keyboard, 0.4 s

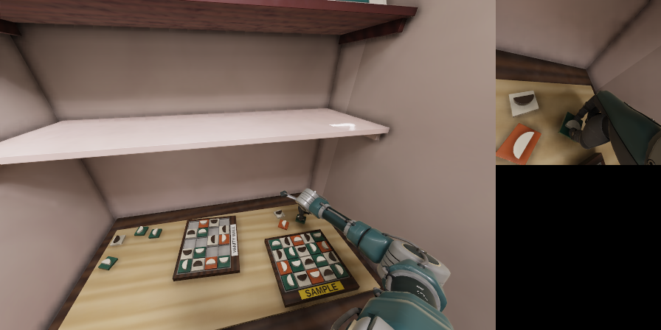R 269 636 596, -1 100 1, 49 0 87, 5, tips 15 31 125, 16 59 126, 7 44 71, -9 40 62, -21 39 56. Base. Camera 693, 0 49 87, 100 0 0

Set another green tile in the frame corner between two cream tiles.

> a81 r25 s3 q8 x5 middle 0 0 -3 ring 0 0 -3 little -1 0 -2
